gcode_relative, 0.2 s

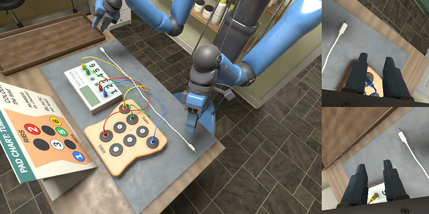R 420 -461 186, 26 -48 -84, -74 46 -49, 28. L 536 141 184, 41 33 -85, 87 15 48, 28. Base. Camera 834 178 686, -48 -26 -84, -64 76 12

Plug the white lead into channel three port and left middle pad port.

T1 G91 G1 X-11.6 Y-17.2 Z-16.6 A-3.9 B7.4 C1.7 S27.5
T2 G91 G1 X-12.1 Y17.8 Z-16.2 A6.5 B5.3 C-1.2 S27.5
